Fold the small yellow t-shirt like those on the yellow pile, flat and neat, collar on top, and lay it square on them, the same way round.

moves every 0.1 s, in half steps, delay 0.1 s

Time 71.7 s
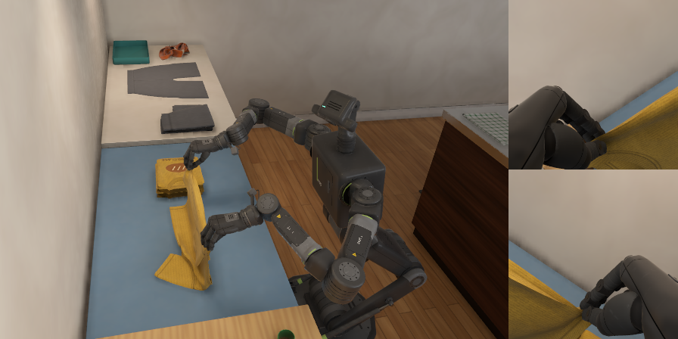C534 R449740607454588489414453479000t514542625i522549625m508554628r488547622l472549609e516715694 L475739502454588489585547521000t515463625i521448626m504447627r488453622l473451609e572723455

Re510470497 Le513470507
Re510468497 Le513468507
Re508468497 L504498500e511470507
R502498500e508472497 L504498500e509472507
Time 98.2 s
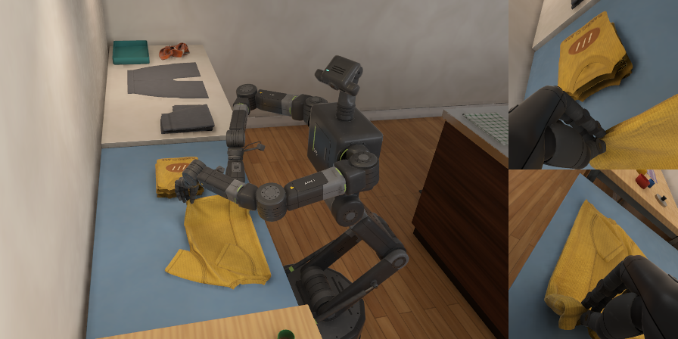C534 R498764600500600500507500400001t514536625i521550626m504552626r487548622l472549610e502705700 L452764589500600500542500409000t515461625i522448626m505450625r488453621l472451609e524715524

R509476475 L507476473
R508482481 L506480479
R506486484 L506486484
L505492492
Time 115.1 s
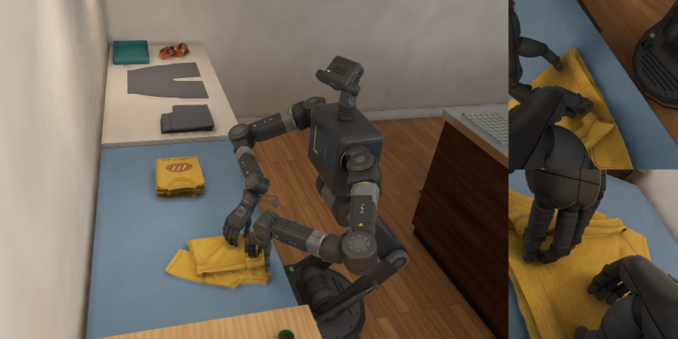C534 R501786558500600501438501422043t515518624i521576625m504576625r487576622l472579609e498731655 L521781526507597475527474407096t515512623i521395625m504394625r487393622l472397603e583716473

hold
Ri501501500
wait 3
Rt501501500 L500498498m500500501
L500498496
Ri499500500 L501498492
L503500488m500501500
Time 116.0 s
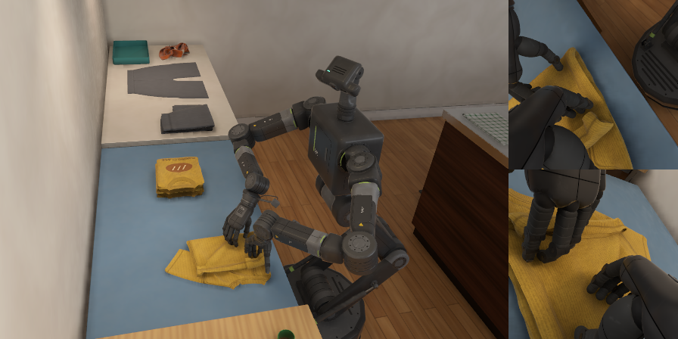C534 R501786558500600501438501422043t515518624i522576625m504576625r487576622l472579609e498731655 L521781526507597475527474407096t515512623i521395625m504393626r487393622l472397603e584715472

L506500482
L506498481
L506498479m500502500
L506498479
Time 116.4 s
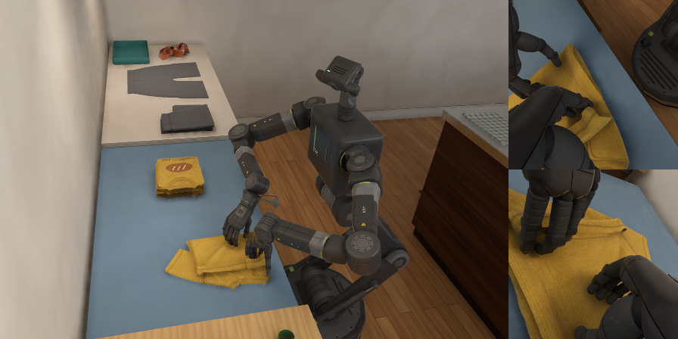C534 R501786558500600501438501422043t515518624i521576625m504576625r487576622l472579609e498731655 L522781522507597476527475407096t515512623i521395625m504393625r487393622l472397603e587714472

L506500479
L506500479
L506500481
L506498479
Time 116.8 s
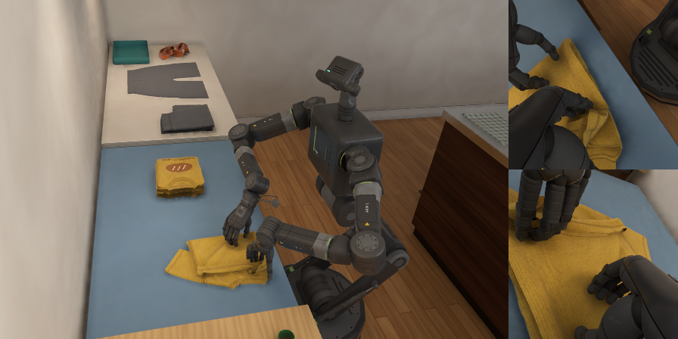C534 R501786558500600501438501422043t515518624i521576625m504576625r487576622l472579609e498731655 L523782518507597476527475407096t515512623i521395625m504394625r487393622l472397603e590713471

L506498479
Ri501500501m500501500 L506498479
L506498481
Rt501501500 L506498479
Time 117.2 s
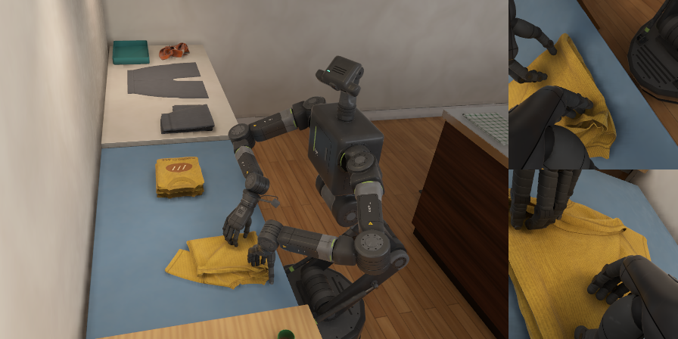C534 R501786558500600501438501422043t515518624i521576626m504576625r487576622l472579609e498731655 L524781513507597476527475407096t515512623i521395625m504393625r487393622l472397603e592712470

Rm500499500 L506498479
L506500479
Rt500501501i499500499 L506500479m501505501
L506500477
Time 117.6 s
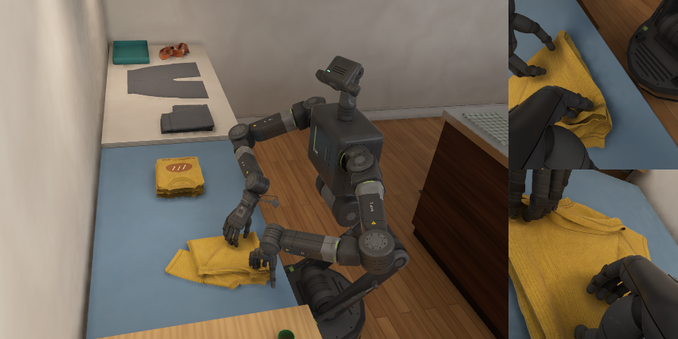C534 R501786558500600500438500422042t516519624i522576626m504575625r487576622l472579609e498731655 L525781509507597476527475407096t515512623i521395625m504389624r487393622l472397603e595711470

Rt499499501 L506498479m501508501
Rt498497500m500501500 L504498482m500509502
Rt496496500 L503500486m500511502
Rt496495500 L503500490m500513502
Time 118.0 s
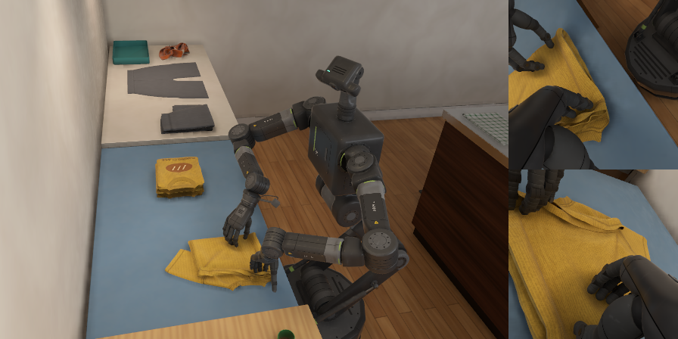C534 R501786558500600500438500422039t518522624i521576625m504576625r487576622l472579609e498731655 L526781505507597476527475407096t515512623i521395625m504388624r487393622l472397603e596710470

Rt495494500 L503500492m500514502
Rt494493500 Lm500515502
Rt494492500 Lm500515502
Rt494492500 Lm500516502
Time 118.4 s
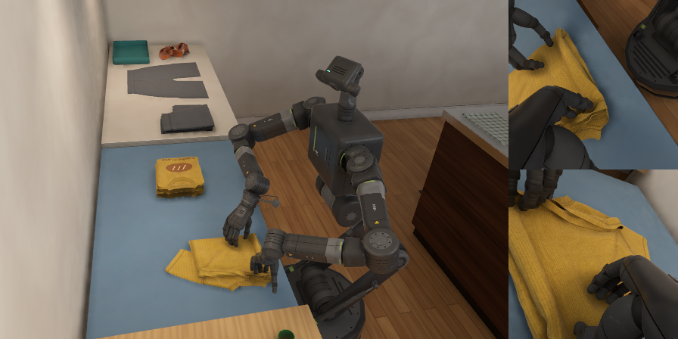C534 R501786558500600500438500422041t517520624i521576625m504576625r487576622l472579609e498731655 L526781505507597476527475407096t515512623i521395625m504390624r487393622l472397603e596710470

Rt493492500 Lm500516502
Rt493492500 Lm500516502
Lm500516502
Rt494492500 Lm500516502
Rt501500500 Lm500500501
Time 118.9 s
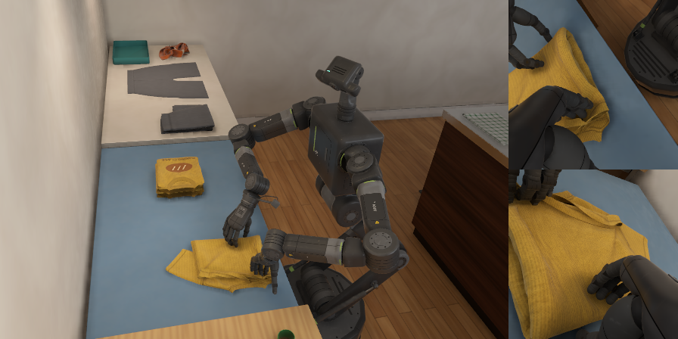C534 R501787558500600501438500422048t510513624i521576625m504576625r487576622l472579609e498732655 L526782504507597476527475407096t515512623i521395625m504406626r487393622l472397603e597710470

Rt504504500 Lm500491500
Rt504505500 Lm500489499
Lm500491498
Rr500499500l500498500 Lm500493498
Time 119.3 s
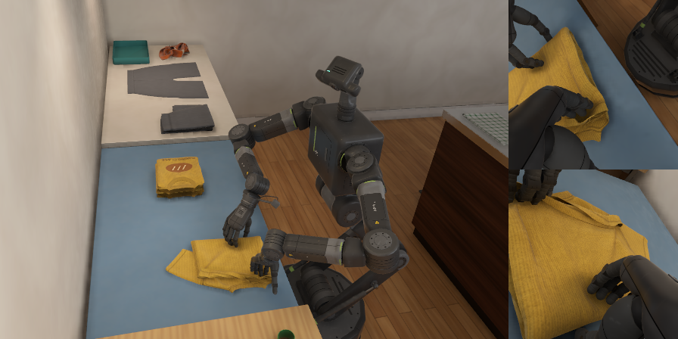C534 R501787558500600500438500422044t514517624i521576625m504576625r487576622l472579609e498732655 L526781504507597475527474407096t515512623i521395625m504396626r487393622l472397603e597710470

Rt501506500i500497500m500498500r500494500l500494500
Rt501511499i500494500m500497500 Lm500497499
Ri500494499m500496499r500495500l500496500
Rr500496500l500496500 Lm500499500
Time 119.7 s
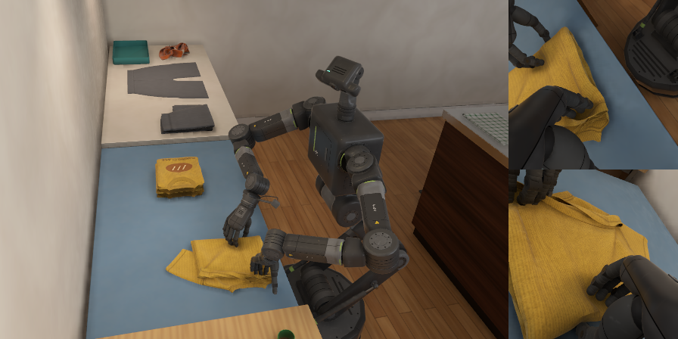C534 R501787558500600500438500422032t515526623i521571625m504573625r488571622l472573609e498732655 L526782504507597475527474407096t515512623i521395625m504392624r487393622l472397603e597710470

Rt500501500i500497500m500497500r500496500l500496500
Rt500498501i500499501
Rr500498500l500498500 Lm500500501
Ri500499500m500498500r500497500l500497500
Lm499501501
Rl500498500
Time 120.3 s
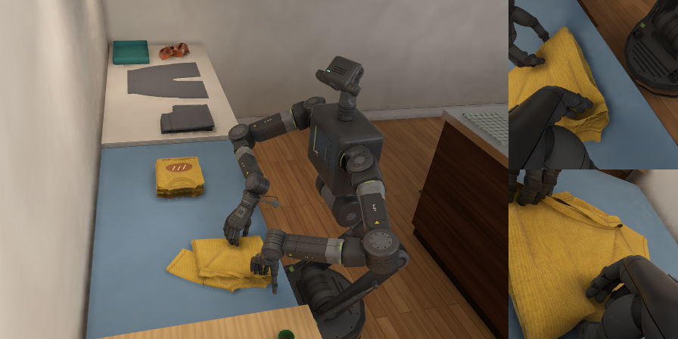C534 R501787558500600500438500422030t515525624i521569625m504570625r488564622l472567609e498732655 L526781504507597475527474407096t515512623i521395625m504393626r487393622l472397603e597710470

Rr500499500 L502494500
L502488500m500501500
Rt500499500 L500482498
L500480498
L498476496
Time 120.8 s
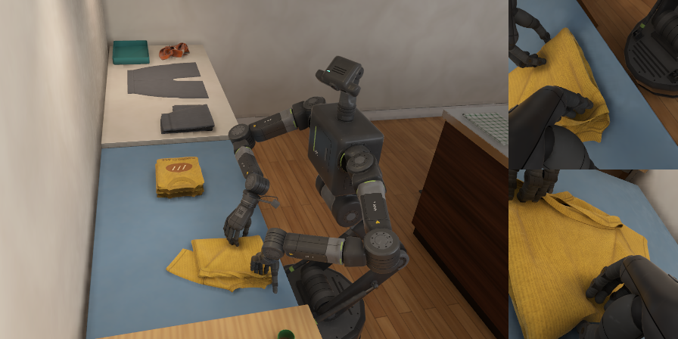C534 R501787558500600500438500422030t515524624i521569625m504570625r488564622l472566609e498732655 L526779504507597475527474407096t515512623i521395625m504394626r487393622l472397603e597709470

L498476498
L496478500
L494482501
L488484503500502500500e486494501
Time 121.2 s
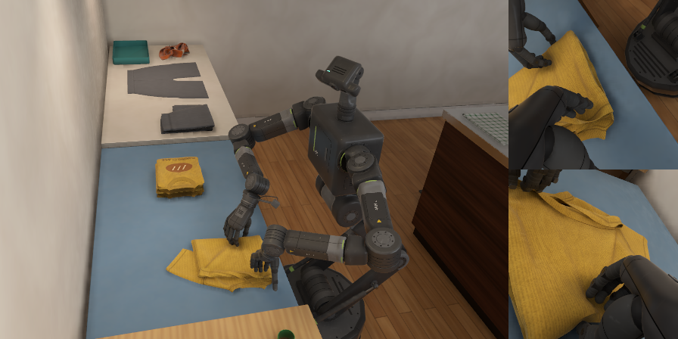C534 R501787558500600500438500422031t515524624i521569625m504570625r488564622l472566609e498732655 L526776503507597475527474407096t515512623i521395625m504394626r487393622l472397603e597708470

L479484504
L473484507
L467486511
L461486512500502500500
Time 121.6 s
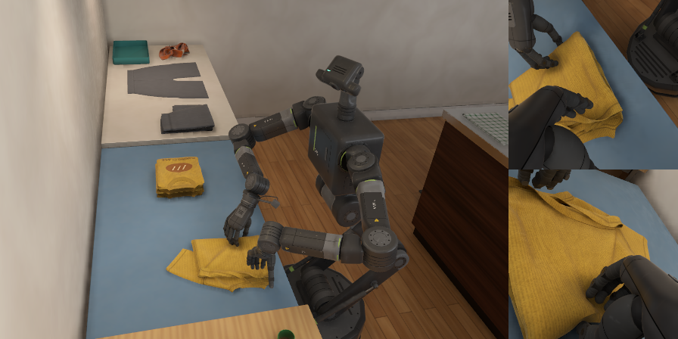C534 R501787558500600500438500422031t515524624i521569625m504570625r488564622l472566609e498731655 L521773504507597475526474407096t515512623i521395625m504394626r487393622l472397603e592709470

L457486512
L456488514500502500500
L456490514500502500500
L456492516500504500500
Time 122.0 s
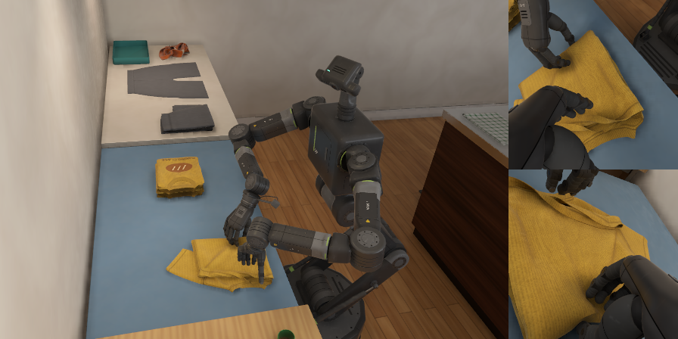C534 R501787558500600500438500422031t515524624i521569625m504570625r488564622l472566609e498731655 L513771506507597476525475406096t515512623i521395625m504394626r487393622l472397603e583711472

L456494514
L458496514
L461498512498502502500
L461500512
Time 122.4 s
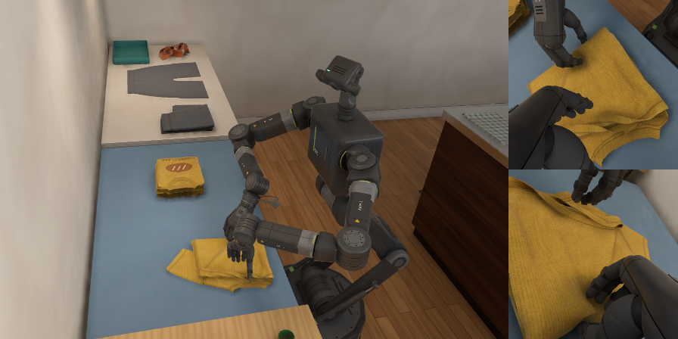C534 R501787558500600500438500422031t515524624i521569625m504570625r488564622l472566609e498731655 L504770508507597476523475406096t515512623i521395625m504394626r487393622l472397603e575713474

L459502512500502500500
L456504514500502500500
L454506515500504500500e454502519
L458508514
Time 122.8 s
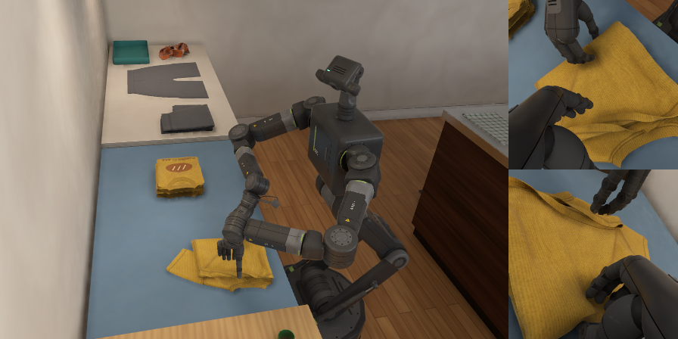C534 R501787558500600500438500422031t515524624i521569625m504570625r488564622l472566609e498731655 L495771510506597475522474406096t515512623i521395625m504394626r487393622l472397603e566714478

L461508512
L465510510
L469512509500502502500
L477516508
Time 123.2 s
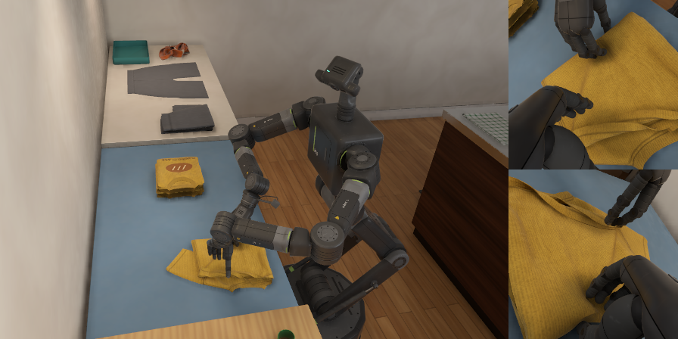C534 R501787558500600500438500422031t515524624i521569625m504570625r488564622l472566609e498732655 L487774512506597475521474406096t515512623i521395625m504394626r487393622l472397603e559715482

L483520504
L490530503
L496532498
L501526490
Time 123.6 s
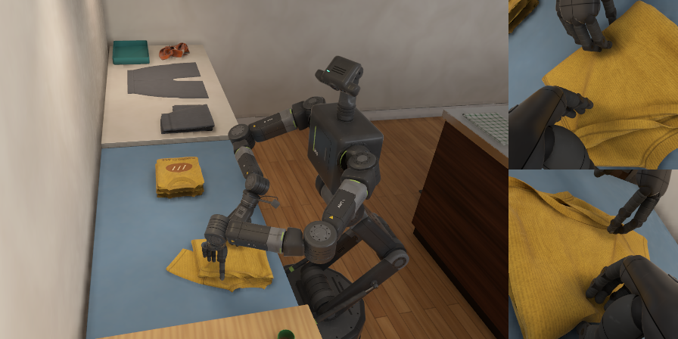C534 R501787558500600500438500422031t515524624i521569625m504570625r488564622l472566609e498732655 L484779513506597475520475405096t515512623i521395625m504394626r487393622l472397603e557718484

L504514480
L505504470
L508498465
L508496463
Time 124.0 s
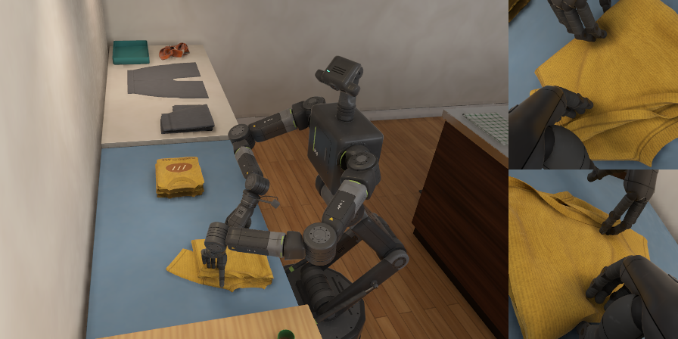C534 R501787558500600500438500422031t515524624i521569625m504570625r488564622l472566609e498732655 L484782507505597475520475405096t515512623i521395625m504394626r487393622l472397603e558719484

L510498463
L508498465
L507498467
L507496473
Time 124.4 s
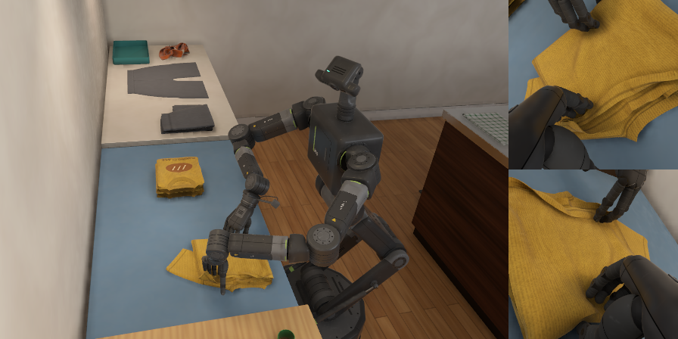C534 R501787558500600500438500422031t515524624i521569625m504570625r488564622l472566609e498732655 L486782500505597475520475405096t515512623i521395625m504394626r487393622l472397603e560719482

L507498473
L506498477
L506498479
L506496484
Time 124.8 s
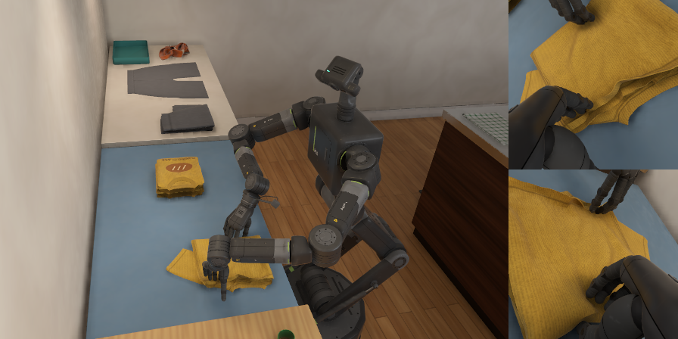C534 R501787558500600500438500422031t515524624i521569625m504570625r488564622l472566609e498732655 L487782495505597475520475405096t515512623i521395625m504394626r487393622l472397603e561718482

L503496486
L503498490
L503498492
hold
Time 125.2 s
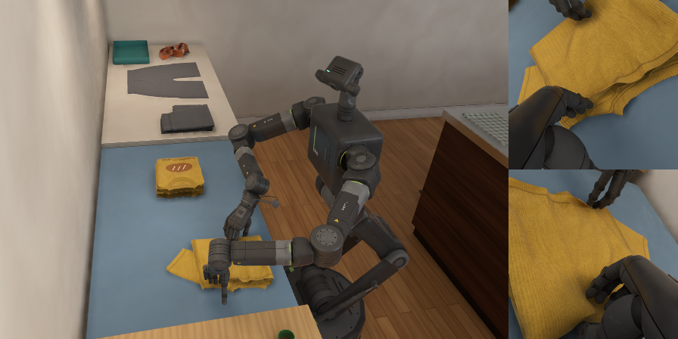C534 R501787558500600500438500422031t515524624i521569625m504570625r488564622l472566609e498732655 L487782492505597475520475405096t515512623i521395625m504394626r487393622l472397603e562718481

hold
hold
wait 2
L502496504e496492500
hold
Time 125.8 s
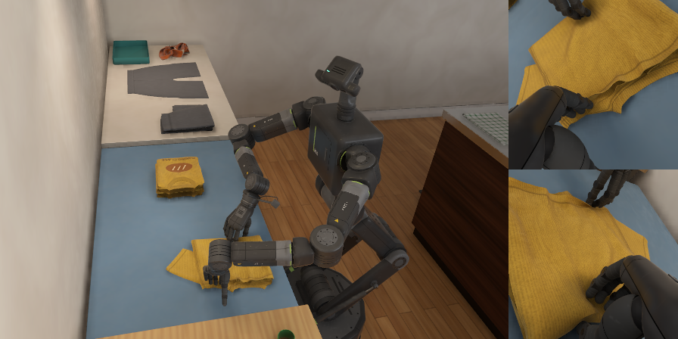C534 R501787558500600500438500422031t515524624i521569625m504570625r488564622l472566609e498731655 L487782492505597475520475405096t515512623i521395625m504394626r487393622l472397603e561718481

hold
hold
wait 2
R502496502t500498501i500501501m500501501r500502501l500501500 L502490498
R504490504498498500500t500487502i500513503m500513503r499515503l499514501 L503484492498500500500
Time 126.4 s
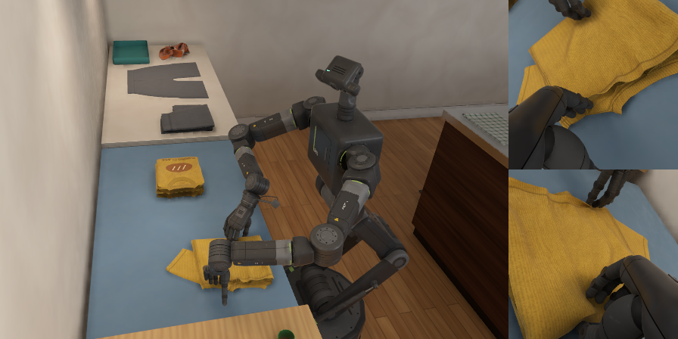C534 R501787558500600500438500422033t515522625i521570626m504571625r487565622l472567609e498731655 L487781491505597475520475405096t515512623i521395625m504394626r487393622l472397603e562717481

R503484506t500472501i500525502m500527502r500532502l498525499 L503478490
R503480508t501470498i500533497m500530500r500535499l500533493 L505474494
R503474510500502500500t500478496m500522498r501524497l501520494 L508466501504494500500
R503470514t500489497m500512498r500513497l502510496 L510460503506486503500
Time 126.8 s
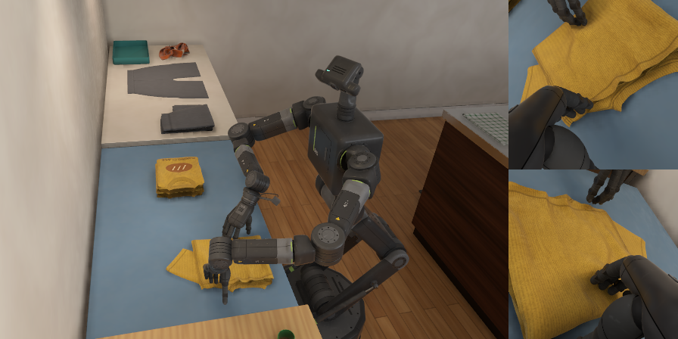C534 R502783559500600500438500421094t515493624i521602625m504601627r487601623l471599605e498730656 L488777490506597475521475406096t515512623i521395625m504394626r487393622l472397603e563715480

R502466516500504500500l501505498 L516456506510476503500
R504464519500504500500 L521458510512470503500
R505468515500506500500r500501500l500502499 L523466512512468503500
R505472509500506500500e492484497 L523476512510470505500
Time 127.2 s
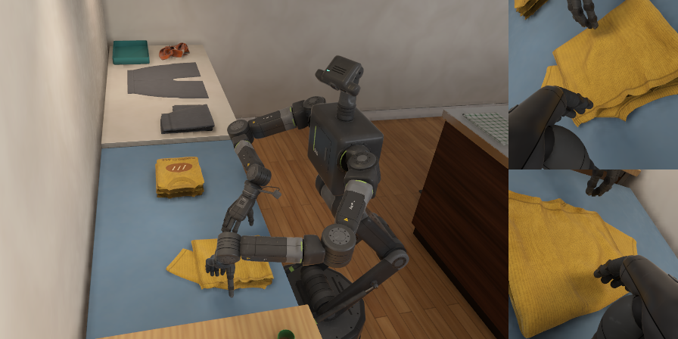C534 R502777562500600500436500423096t515488623i521605624m504606625r487607621l472603603e497728659 L491770491507598483539482410096t515512623i521395625m504394626r487393622l472397603e571713476

R506476503500504500500 L521482514508472505500
R506476503500504500500 L521484514506472505500
R506476503500504500500 L521484514506472503500
R506476503500506500500 L524486517506472503500
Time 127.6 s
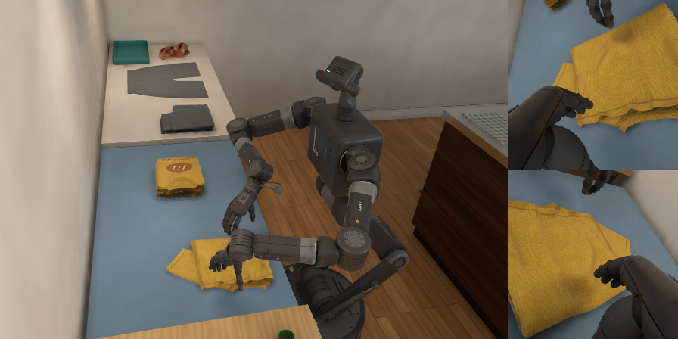C534 R503773562500600500433500425096t515488623i521605624m504606625r487607622l472604602e496725658 L495767494507599489556487418096t515512623i521395625m504394626r487393622l472397603e579712473

R506478503500506500500 L524488517506474505500
R506478503500506500500 L524488517506474505500
R504478502 L524488519506472505500
R504480502500504500500 L524488521504472504500
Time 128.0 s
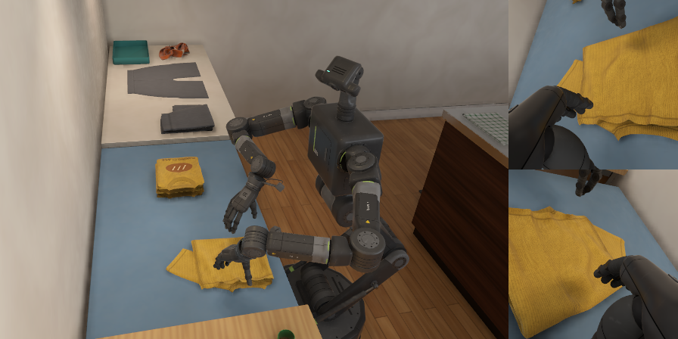C534 R504768563500600500431500428096t515488623i521605624m504606625r487607622l472604602e495724656 L501765498506600495573492432096t515512623i521395625m504394626r487393622l472397603e588710471

R506482503500506500500 L526488521504472504500
R506482501500506500500 L526490521504472504500
R506482501500506502500 L528492523504472504500
R504484498500506500500 L528492523502472504500
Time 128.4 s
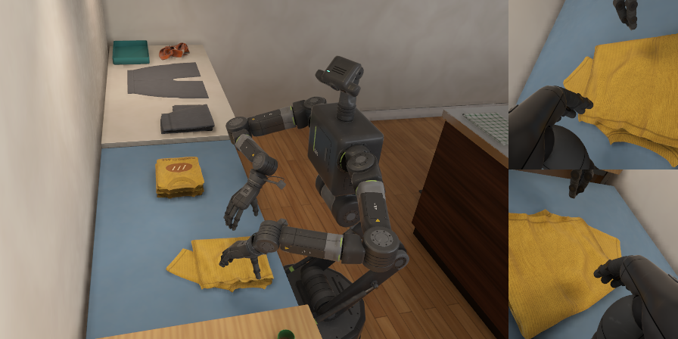C534 R504765562500600500428500431096t515488623i521605624m504606625r487607622l472604602e495723655 L505763501504600498583496445096t515512623i521395625m504394626r487393622l472397603e597707469

R504486500500506500500 L528492523502472504500
R504486500500506500500 L530492525502470504500
R504488500 L529494527502470502500
R504490496500504500500 L529494527502472502500
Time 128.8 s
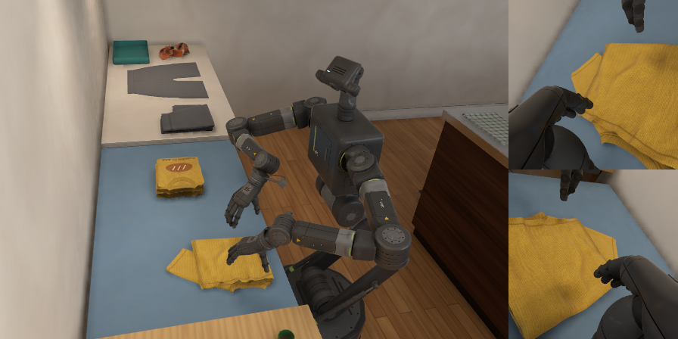C534 R505763562500600500425500433096t515488623i521605624m504606625r487607622l472604602e495722653 L510762506501600499593498463096t515512623i521395625m504394626r487393622l472397603e604704469

R502492496500506500500 L527496527502474502500
R502494498 L526496525500476502500
R502496498500504500500 L522498522500480500500
R502496500500504500500 L518498518500482500500
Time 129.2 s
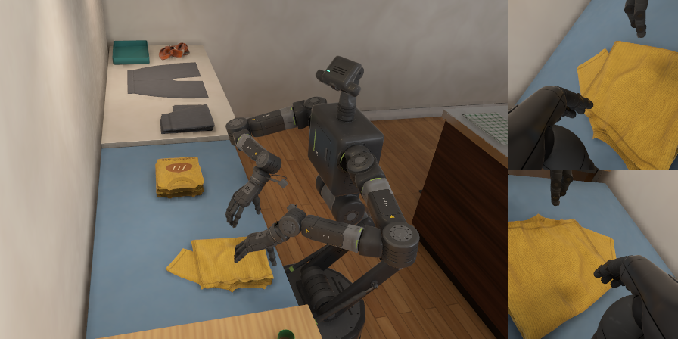C534 R506762561500600500423500436096t515488623i521605624m504606625r487607622l472604602e495722651 L515762510500600500598500478096t515512623i521395625m504394626r487393622l472397603e608703469

L513498513500486500500
R500498500 L509498511500492500500
L505498507500496500500
hold
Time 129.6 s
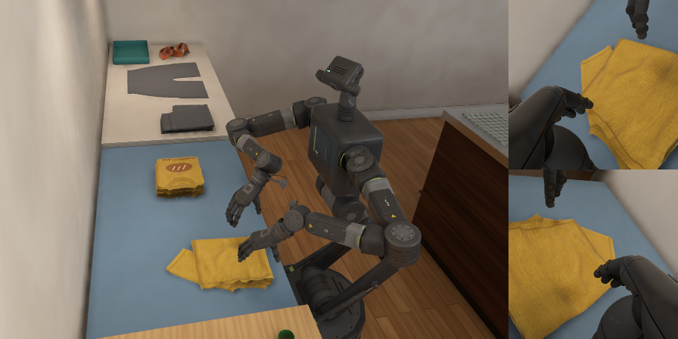C534 R506762561500600500423500437096t515488623i521605624m504606625r487607622l472604602e495722650 L517762512500600500599500485096t515512623i521395625m504394626r487393622l472397603e609702469

hold
R502498502
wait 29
R500498502 L500498504
R498498504 L498498504 B499501500
R496498504 L495498506
R495498506 L495498506 B498503500
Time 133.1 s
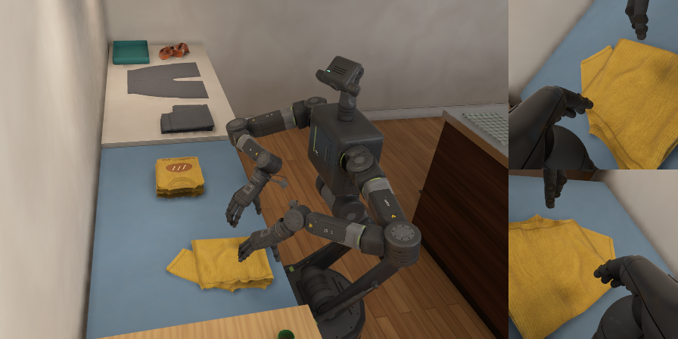C534 R506762561500600500423500437096t515488623i521605624m504606625r487607622l472604602e495722650 L517762512500600500599500485096t515512623i521395625m504394626r487393622l472397603e609703469

R493498505 L493498507 B497503500
R491498509 L491498507 B496504500
R491498509 L491496509 B495504500
R489498513 L489496511 B495506500
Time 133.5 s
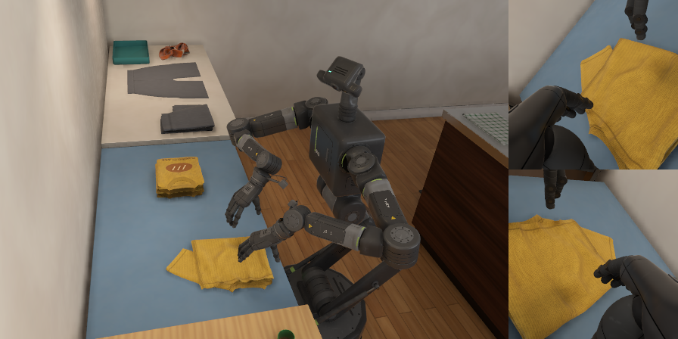C534 R506762561500600500423500437096t515488623i521605624m504606625r487607622l472604602e497722651 L517762512500600500599500485096t515512623i521395625m504394626r487393622l472397603e608704468

R487498511e497492512 L487498511 B494506500
R485498511e497490514 L485498511 B494506500
R483498512 L483498512 B493507500
R482498516 L482496514e474504501 B493508500
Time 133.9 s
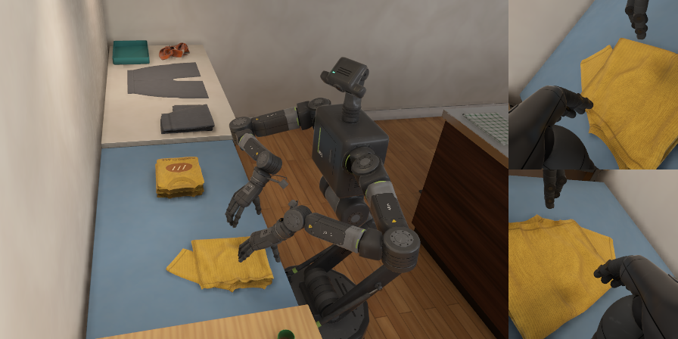C534 R506762561500600500423500437096t515488623i521605624m504606625r487607622l472604602e499720652 L517762512500600500599500485096t515512623i521395625m504394626r487393622l472397603e607706466

R480498514 L480498514 B492508500
R480498514 L480498514 B492509500
R478498516 L478498518 B491509500
R478498516 L476496518 B491510500
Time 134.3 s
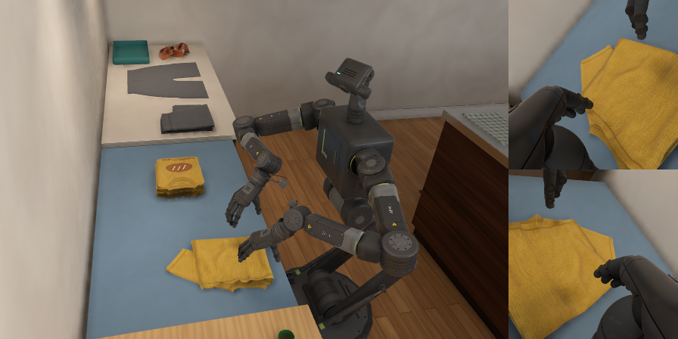C534 R506762561500600500423500437096t515488623i521605624m504606625r487607622l472604602e503720653 L517762512500600500599500485096t515512623i521395625m504394626r487393622l472397603e606707464

R476498518 L476496518 B490510500
R474498519 L476496518 B490511500
R474498519 L474498517 B489511500
R474498519 L474498519 B489512500
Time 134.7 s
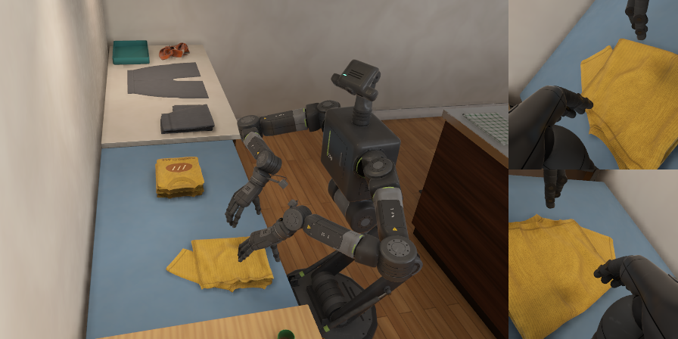C534 R505762561500600500423500437096t515488623i521605624m504606625r487607622l472604602e509719654 L517762512500600500599500485096t515512623i521395625m504394626r487393622l472397603e605710461

R472498519 L472498521 B489512500
R470498521 L472498521 B488512500
R470498521 L470498521 B488512500
R471498523 L472496521 B488513500
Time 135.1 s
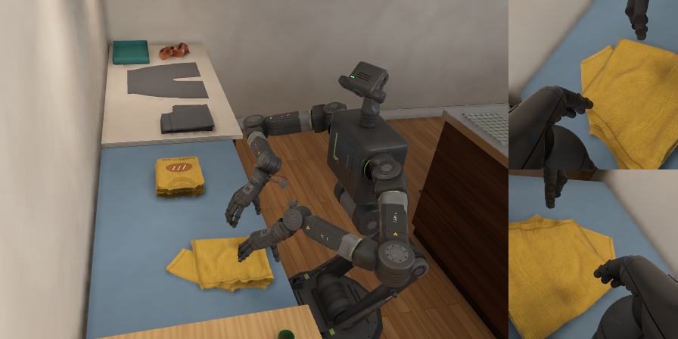C534 R505762561500600500423500437096t515488623i521605624m504606625r487607622l472604602e515719656 L517762512500600500599500485096t515512623i521395625m504394626r487393622l472397603e603713459

R472496521 L470496521 B488513500
R470498519 L470498519 B488513500
R468498521 L470498523 B487513500
R470498523e500490522 L470498523 B487513500
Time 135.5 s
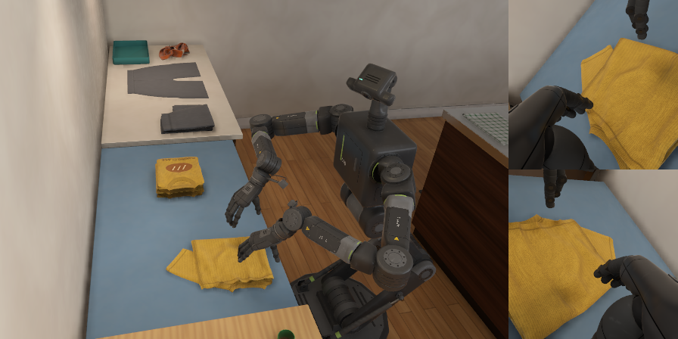C534 R505762560500600500423500437096t515488623i521605624m504606625r487607622l472604602e521718656 L517762512500600500599500485096t515512623i521395625m504394626r487393622l472397603e602715458

R470498523 L470498523e460502514 B487513500
R470496523 L470496523 B488514500
R470498521 L470496521 B488513500
R468498521 L470500521 B487513499
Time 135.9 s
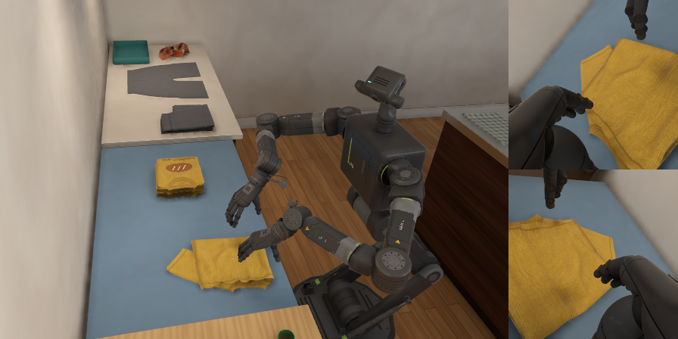C534 R505762560500600500423500437096t515488623i521605624m504606625r487607622l472604602e528716656 L517762512500600500599500485096t515512623i521395625m504394626r487393622l472397603e601716456

R470498521 L470498521 B487513500
R470496523 L470496523 B488513500
R472498521 L472496521 B488513500
R470498519 L470498521 B488512500
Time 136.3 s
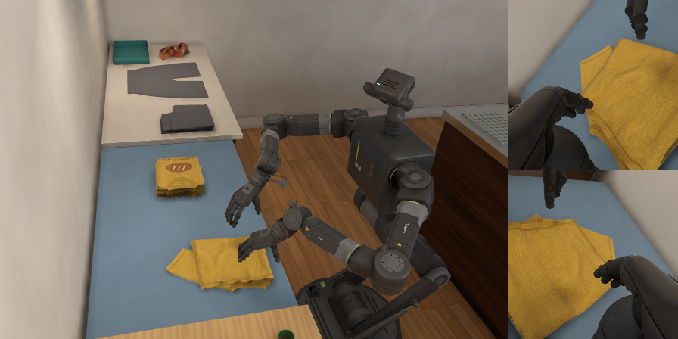C534 R505762560500600500423500437096t515488623i521605624m504606625r487607622l472604602e535716655 L517762512500600500599500485096t515512623i521395625m504394626r487393622l472397603e601717456

R472498521 L472498519 B488512500
R474498519 L474498519 B489512500
R474498519 L476498520 B489512500
R474498517 L474498517 B490511500
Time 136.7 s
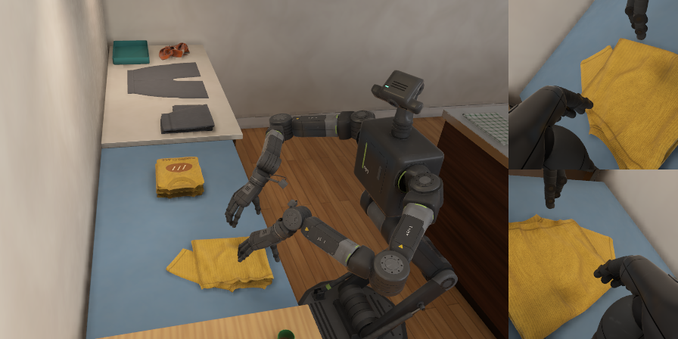C534 R505762561500600500423500437096t515488623i521605624m504606625r487607622l472604602e541716654 L517762512500600500599500485096t515512623i521395625m504394626r487393622l472397603e601718456

R476498518 L474498515 B490510500
R478498518 L476496518 B491510500
R478498516 L478496516 B491510500
R478498514 L480496516 B491509500
